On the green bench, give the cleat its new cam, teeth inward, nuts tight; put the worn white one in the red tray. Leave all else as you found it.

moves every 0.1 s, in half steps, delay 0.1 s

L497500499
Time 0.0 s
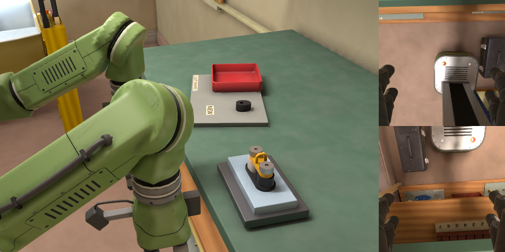C530 R487614348500600500477500597126t518426647i518574647m482574647r482426647e421574317 L469614419500600500523500403126t518574647i518426647m482426647r482574647e396576414

R497494499 L497494499
R497480499e500482500 L500480500e500482500
R498464501e500466500 L500464500e502466499
R497452499e500454500 L497452499e500454500
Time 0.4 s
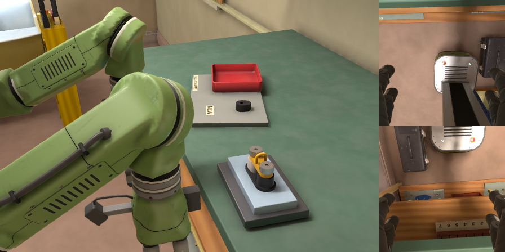C530 R487610348500600500478500597126t518426647i518574647m482574647r482426647e421570317 L469610419500600500523500403126t518574647i518426647m482426647r482574647e397572414

R499450498e500452500 L497448499e500452500
R499454498e500456500 L497454499e500454500
R497458499e500458500 L500458500e500458500
R498466501e499464498 L500466500e500464500
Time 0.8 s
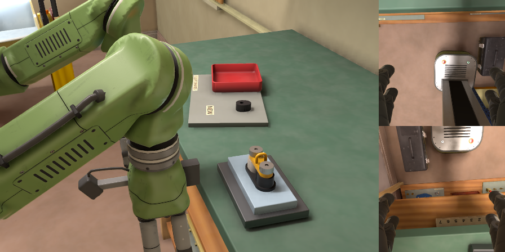C530 R487600348500600500478500597126t518426647i518574647m482574647r482426647e421560317 L469600419500600500523500403126t518574647i518426647m482426647r482574647e397562414

R500482500e497476499 L500480500e497478499
Re500492500
L497500499
L497500499
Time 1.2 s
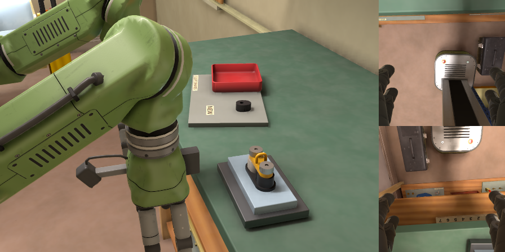C530 R488598348500600500477500597126t518426647i518574647m482574647r482426647e421557317 L469598419500600500523500403126t518574647i518426647m482426647r482574647e396559414

hold
R497498499
B501503500
B502510501
B504519502
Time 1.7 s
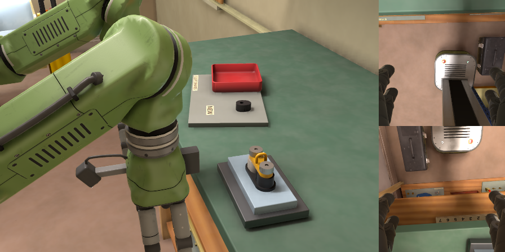C530 R487598349500600500477500597126t518426647i518574647m482574647r482426647e421557319 L469597420500600500523500403126t518574647i518426647m482426647r482574647e396559415

B506528503
B508537504
B509544505
B510550505
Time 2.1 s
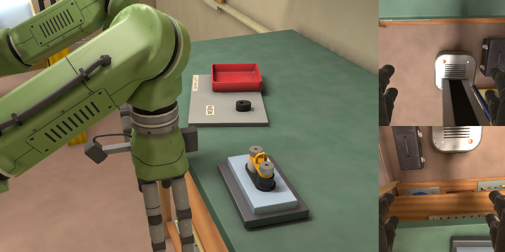C530 R487597366500600500476500597126t518426647i518574647m482574647r482426647e421557335 L468597437500600500524500403126t518574647i518426647m482426647r482574647e395559431

B511554506
B512558506
B512560506
B512561506
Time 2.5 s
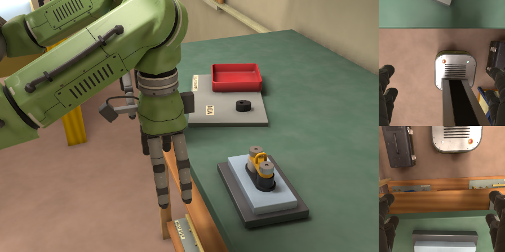C530 R486597393500600500474500597126t518426647i518574647m482574647r482426647e420557361 L466597464500600500525500403126t518574647i518426647m482426647r482574647e393559457

B512560507
B512559507
B511556506
B511551505
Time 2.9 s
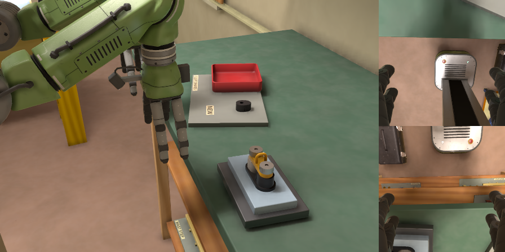C530 R485597423500600500473500596126t518426647i518574647m482574647r482426647e420557388 L463598493500600500527500404126t518574647i518426647m482426647r482574647e391559483

B510545505
B508539504
B506531503
B505522502
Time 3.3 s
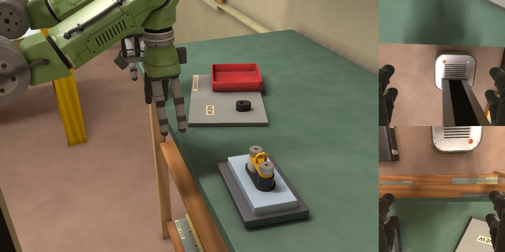C530 R483597443500600499471501596126t518426647i518574647m482574647r482426647e419557406 L461598513500600499529500404126t518574647i518426647m482426647r482574647e389559501

B503513502
hold
hold
hold
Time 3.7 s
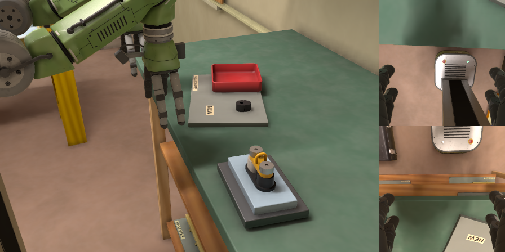C530 R483597445500600500471500596126t518426647i518574647m482574647r482426647e419557410 L460597515500600500529500404126t518574647i518426647m482426647r482574647e388559505

hold
hold
hold
B501501500
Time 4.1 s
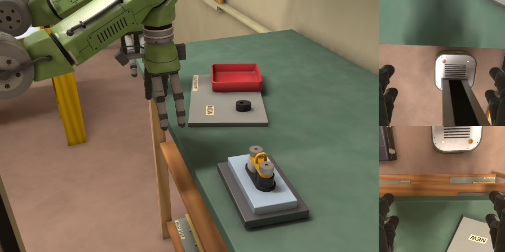C530 R483597445500600500471500596126t518426647i518574647m482574647r482426647e419557410 L461597515500600500529500404126t518574647i518426647m482426647r482574647e388559504

B507507500
B516515500
B521520500
B518516500
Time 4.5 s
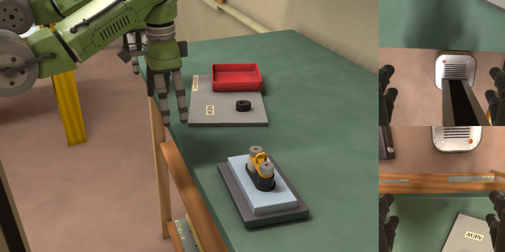C530 R486597450500600500471500596126t518426647i518574647m482574647r482426647e422557416 L463597520500600501529500404126t518574647i518426647m482426647r482574647e392559511

hold
hold
hold
hold
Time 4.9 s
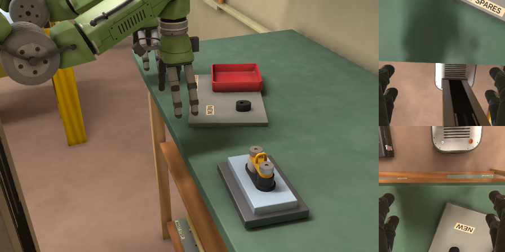C530 R489598455500600499471500596126t518426647i518574647m482574647r482426647e424557419 L466598525500600499529500404126t518574647i518426647m482426647r482574647e393559514

hold
hold
hold
hold
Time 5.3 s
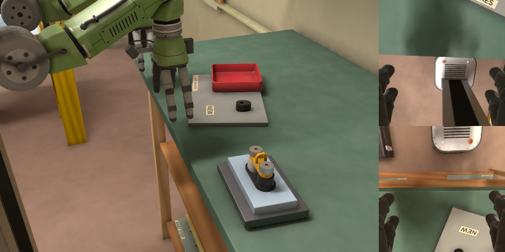C530 R488597453500600500471500596126t518426647i518574647m482574647r482426647e424557419 L465597523500600500529500404126t518574647i518426647m482426647r482574647e393559513

hold
hold
R510492478502486499500t500504500i500496500m500496500r500504500
R530484459502470499500t500509500i500491500m500491500r500509500e516492507
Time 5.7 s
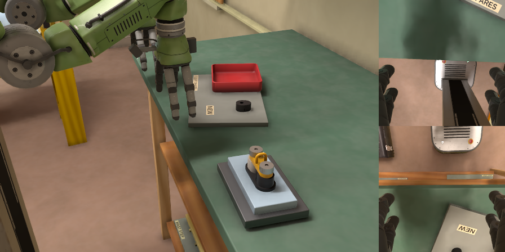C530 R491596451500600500464500593126t518428647i518571647m482571647r482429647e424556419 L466597524500600500529500404126t518574647i518426647m482426647r482574647e393559514

R550478447500456500500t500512500i500488500m500488500r500511500e528494512
R565474437500444500500t500510500i500489500m500489500r500511500e542492512
R572470430499438498500t500507500i500489500m500489500r500511500e550492510
R572470425499436498500t500506500i500489500m500489500r500511500e556490504
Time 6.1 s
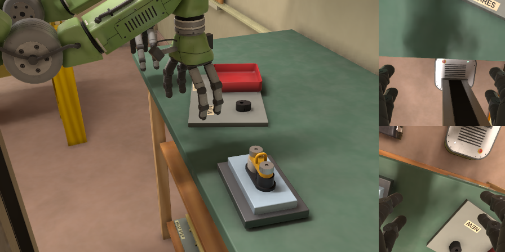C530 R503592439500600501433499575103t518440647i518559647m482559647r482441647e433555421 L466597524500600500529500404126t518574647i518426647m482426647r482574647e393559513

R566470419499436498500t500505500i500489500m500489500r500511500e559488498
R562470415498436497500t500506500i500489500m500489500r500511500e558484492
R556472414498436497500t500507500i500489500m500489500r500511500e553480487 Le500502500
R552472411498436497500t500508500i500489500m500489500r500511500
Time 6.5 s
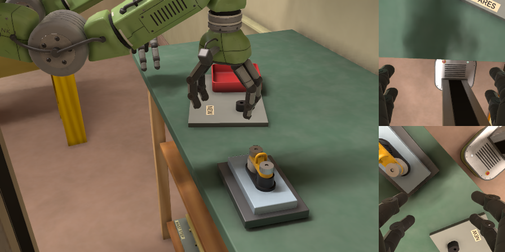C530 R518585421500600501406500535082t518447647i518546647m482546647r482454647e446551420 L466597524500600500529500404126t518574647i518426647m482426647r482574647e393559513

R549470409499436498500t500508500i500489500m500489500r500511500
R542468410499438498500t500509500i500488500m500488500r500512500e553476471
R534472420499446498500t500509500i500488500m500488500r500512500
R527478435499456498500t500509500i500487500m500487500r500512500
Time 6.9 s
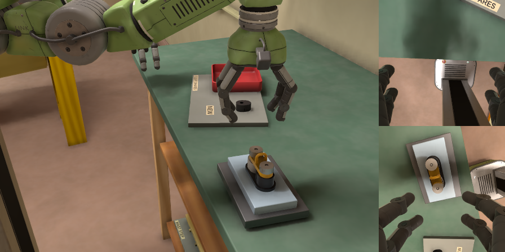C530 R528579400499600502401500487055t518459647i518531647m482531647r482469647e457544414 L466597524500600500529500404126t518574647i518426647m482426647r482574647e394559514

R514486464498474497500t500511500i500494500m500494500r500506500
R501494490t500512500i500494500m500494500r500506500
R497496502497498499500t500513500
Rt500504499i500490498m500490498r500510498
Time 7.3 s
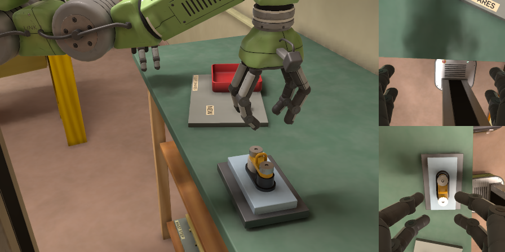C530 R529578397500600501402500479034t518474647i518524647m482524647r482476647e459542412 L466597524500600500529500404126t518574647i518426647m482426647r482574647e393559514

Rt500514495i500477491m500477491r500524491
Rt500503499i500497499m500497499r500503499
Rt500501501i500507502m500507502r500494502
R499508494r500487504
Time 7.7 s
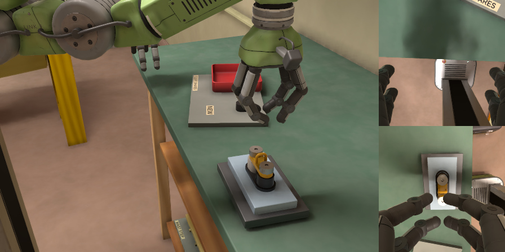C530 R530578397500600500402500479020t518479645i518515645m482515645r482485645e459542412 L466597524500600500529500404126t518574647i518426647m482426647r482574647e394559514

R499524482t500498501
R502540471500502500500
R504552463i500501500m500501500
R505554465e502532487
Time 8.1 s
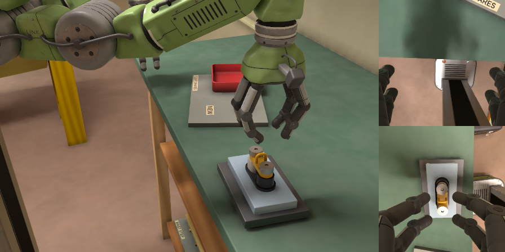C530 R530586392500600500402500480030t518477646i518523647m482523647r482477646e460548410 L466597524500600500529500404126t518574647i518426647m482426647r482574647e394559514

R503542470e499520491
R501526481e499510494
Re497504499
R497500499499502498500
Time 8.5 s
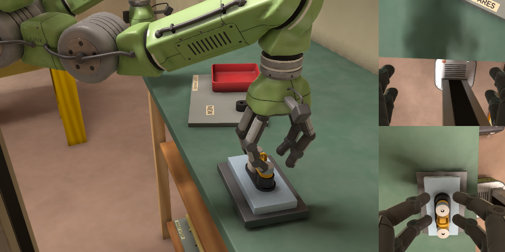C530 R531593387500600501402500480030t518477646i518523647m482523647r482477646e460551409 L466597523500600500529500404126t518574647i518426647m482426647r482574647e394559514

R497498502
hold
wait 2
R497498502
hold
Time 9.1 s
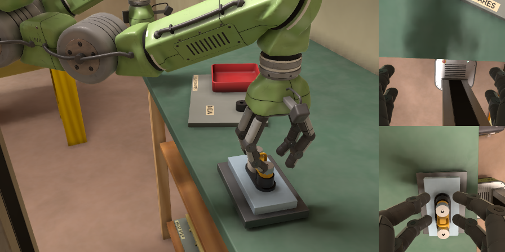C530 R531593387500600500402500480030t518477646i518523647m482523647r482477646e460551409 L466597524500600500529500404126t518574647i518426647m482426647r482574647e394559514

hold
hold
R497516502500498500500
R497534502
R497536502
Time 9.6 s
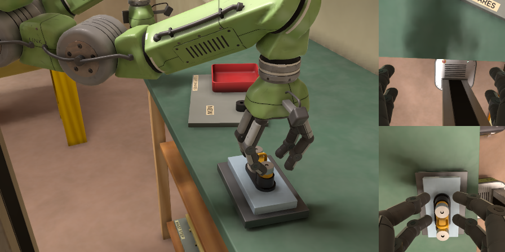C530 R531597387500600500402500480030t518477646i518523647m482523647r482477646e460553409 L466597524500600500529500404126t518574647i518426647m482426647r482574647e394559514

R498526501
R497512499
hold
hold
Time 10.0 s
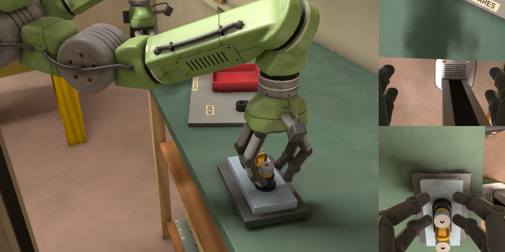C530 R531600387500600500402500480030t518477646i518523647m482523647r482477646e459555409 L466597524500600500529500404126t518574647i518426647m482426647r482574647e394559514

R497498502
R499500505
R508502518
R517502525
R517500493
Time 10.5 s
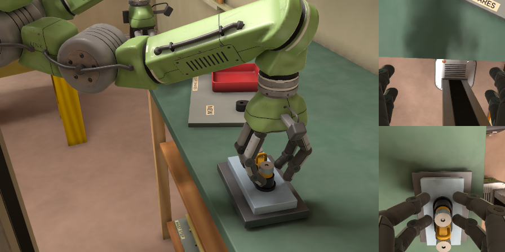C530 R532601390500600500402500480030t518477646i518523647m482524647r482477646e461556410 L466597524500600500529500404126t518574647i518426647m482426647r482574647e394559514

R508500458
R484498456m500495499
R457500479m500495499
R458498520m500498500
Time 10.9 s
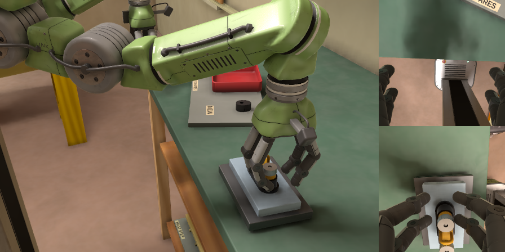C530 R532601384500600500402500480030t518477646i518523647m482524647r482477646e459556408 L466598524500600500529500404126t518574647i518426647m482426647r482574647e394559514

R477498551
R509498548m500501500r500506499
R539496523
R538498482r500501500
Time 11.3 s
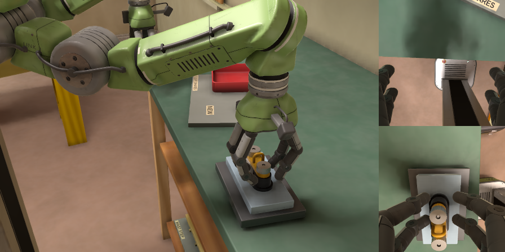C530 R530601391500600500402500480030t518477646i518523647m482523647r482477646e460556410 L465597524500600500529500404126t518574647i518426647m482426647r482574647e394559514

R519500449
R485502451499500498500m500495499
R455502475m500497500
R455498517
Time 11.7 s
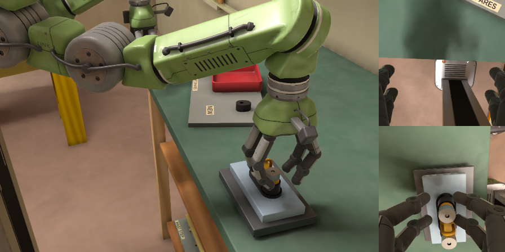C530 R532601384500600500402500480030t518477646i518523647m482523646r482477646e459556408 L466598524500600500529500404126t518574647i518426647m482426647r482574647e394559514

R475496549m500500501
R510498549m500501500r500505499
R540500525r500505499
R540500481r500502500
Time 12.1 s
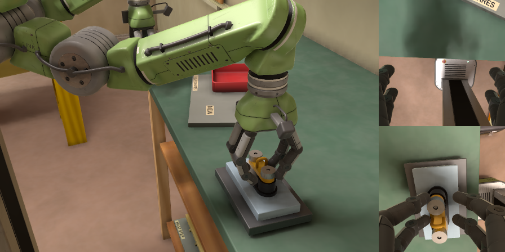C530 R532601391500600500402500480031t518477646i518524647m482525647r482477647e459556410 L465597524500600500529500404126t518574647i518426647m482426647r482574647e394559514

R519500449
R484500454m500496499r500499500
R456498480
R457496521m500499500
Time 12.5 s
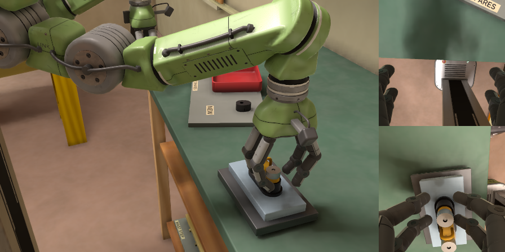C530 R532601384500600500402500480031t518477646i518523647m482524646r482476647e459556408 L467598523500600500529500404126t518574647i518426647m482426647r482574647e393559514

R475496552
R509496548r500507499
R538498522r500506499
R540500481r500503500
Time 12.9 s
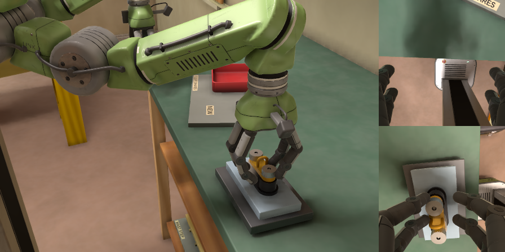C530 R530600391501600500402501480031t519477646i518523647m482523646r482476647e459556410 L465597524500600500529500404126t518574647i518426647m482426647r482574647e394559514

R519500449r500501500
R484500454m500496499r500499500
R456500477m500495499
R457498521m500498500
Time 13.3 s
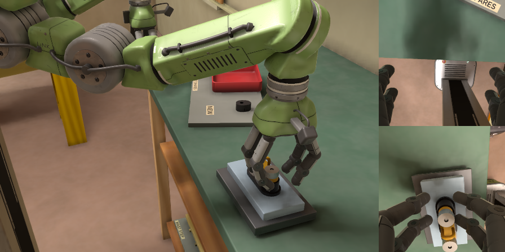C530 R532601384500600500402500480031t518477646i518523647m482524647r482477647e459556408 L466598524500600500529500404126t518574647i518426647m482426647r482574647e394559514

R475496552
R509498548m500501500r500506499
R540498521r500505499
R540498481r500503500
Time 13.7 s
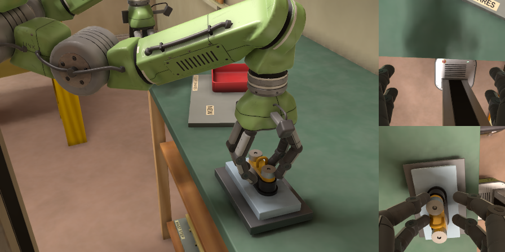C530 R530601391501600500402501480031t518477646i518523647m482523647r482476647e460556410 L465597524500600500529500404126t518574647i518426647m482426647r482574647e394559514

R519500449r500501500
R484500454m500495499r500499500
R456498480m500498500
R457496521
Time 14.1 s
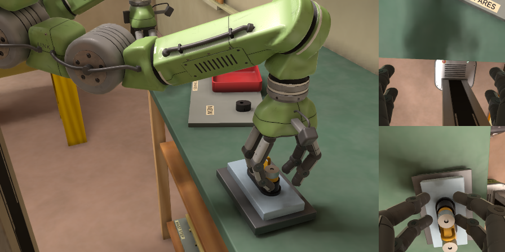C530 R531601384500600500402501480031t518477646i518523647m482523646r482474647e459556408 L466597523500600500529500404126t518574647i518426647m482426647r482574647e393559514

R475496552
R509498548r500506499
R540498521
R540500481r500502500
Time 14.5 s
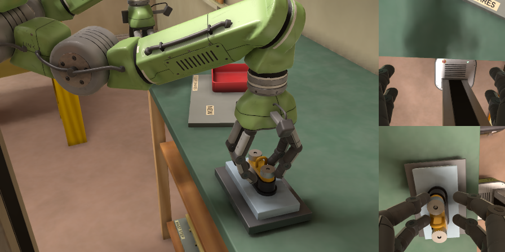C530 R530600391501600500402501480031t518477646i518523647m482523647r482477647e460556410 L465597524500600500529500404126t518574647i518426647m482426647r482574647e394559514

R522500450r500500501
R496500461m500496499r500499500
R473498490
R475496512
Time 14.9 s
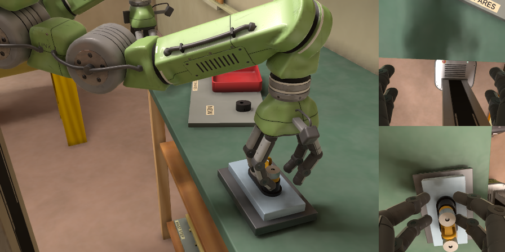C530 R533601385500600500402500480031t518477646i518523647m482523646r482477647e461556408 L466597523500600500529500404126t518574647i518426647m482426647r482574647e394559514

R486496520
R495498515
hold
hold
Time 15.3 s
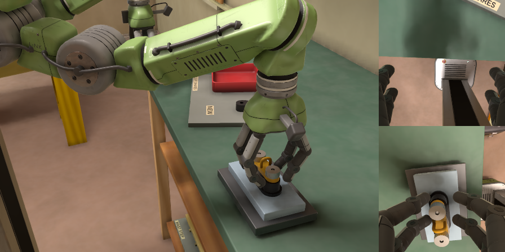C530 R531600388501600500402501480031t518477646i518523647m482523646r482477647e459556409 L466597524500600500529500404126t518574647i518426647m482426647r482574647e394559514

hold
hold
hold
R495496503
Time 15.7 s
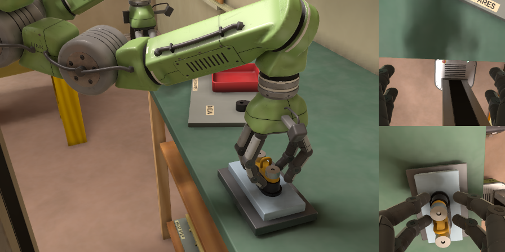C530 R531601387500600500402500480031t518477646i518523647m482523646r482477647e459556409 L466597523500600500529500404126t518574647i518426647m482426647r482574647e394559514

R495496503
hold
hold
R505502485500510500500
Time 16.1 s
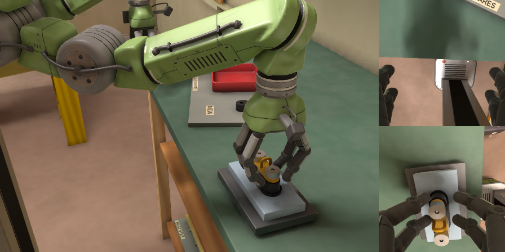C530 R531600388500600500402500480031t518477646i518523647m482523646r482477647e459556409 L466597524500600500529500404126t518574647i518426647m482426647r482574647e394559514

R512502472500522500500
R505500481500534500500
R496500493500544500500
R491498501500548500500
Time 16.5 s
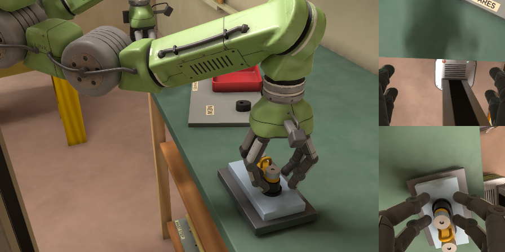C530 R532601384500600500400500499031t518477646i518523647m482523646r482477647e461557407 L466597523500600500529500404126t518574647i518426647m482426647r482574647e394559514

R489498504500544500500
R492498502500526500500
R497498502500510500500
R498498501
